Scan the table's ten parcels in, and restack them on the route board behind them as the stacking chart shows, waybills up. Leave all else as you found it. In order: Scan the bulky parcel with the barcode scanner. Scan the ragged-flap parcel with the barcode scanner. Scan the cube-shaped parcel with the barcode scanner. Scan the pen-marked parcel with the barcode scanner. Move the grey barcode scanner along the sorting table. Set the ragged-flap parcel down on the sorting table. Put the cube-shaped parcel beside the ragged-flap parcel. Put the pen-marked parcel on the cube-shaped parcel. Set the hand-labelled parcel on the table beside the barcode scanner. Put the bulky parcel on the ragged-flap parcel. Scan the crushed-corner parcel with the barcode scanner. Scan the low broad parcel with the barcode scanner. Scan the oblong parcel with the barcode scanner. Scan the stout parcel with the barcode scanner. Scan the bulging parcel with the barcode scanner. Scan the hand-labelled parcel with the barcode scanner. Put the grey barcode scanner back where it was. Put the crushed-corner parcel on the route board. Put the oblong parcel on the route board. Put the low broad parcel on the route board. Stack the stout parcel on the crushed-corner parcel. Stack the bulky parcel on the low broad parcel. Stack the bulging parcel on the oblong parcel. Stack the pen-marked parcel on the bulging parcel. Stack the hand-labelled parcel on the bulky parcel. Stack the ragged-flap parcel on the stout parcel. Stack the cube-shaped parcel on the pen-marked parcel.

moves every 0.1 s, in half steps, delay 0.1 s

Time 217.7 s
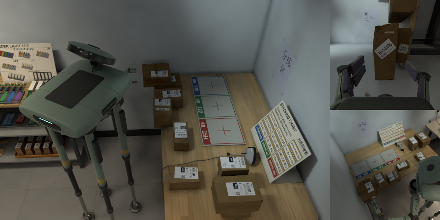C544 R440831695599500511500600500100e362862605

R546498506
R558500508
R551500507
R542500506
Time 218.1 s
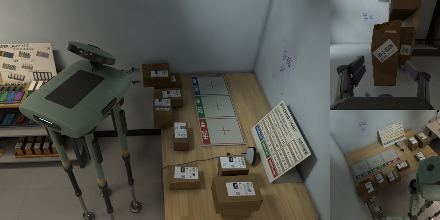C544 R449830696599500510500600500100e364862608

R535500505
R532500504
R528500503
R518500501
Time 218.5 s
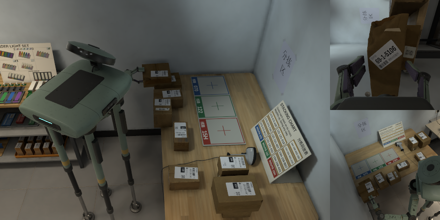C544 R457830697599500510500600500100e366862611

hold
R500500500
R498500501500500500472
hold
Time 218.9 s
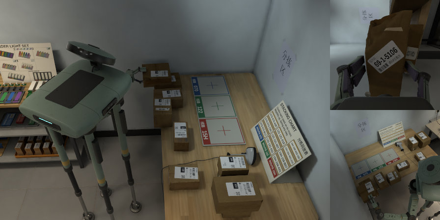C544 R459830697599500511500600500100e367862612

R500500500
hold
hold
hold
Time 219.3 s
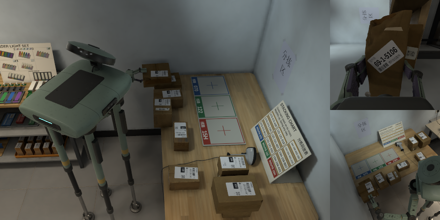C544 R459830697599500510500600500078e367862612

hold
hold
R500498500500500500490
hold
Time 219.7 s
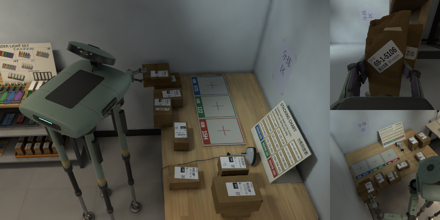C544 R459830697599500510500600500077e367862612

hold
hold
hold
R499488498
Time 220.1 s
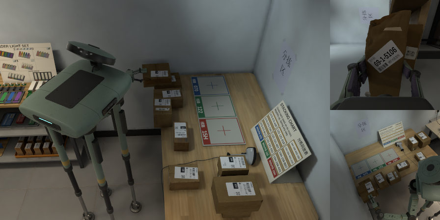C544 R459830697599500510500600500077e367862612

R497474499
R496458500
R496448500500500496500
R496432500
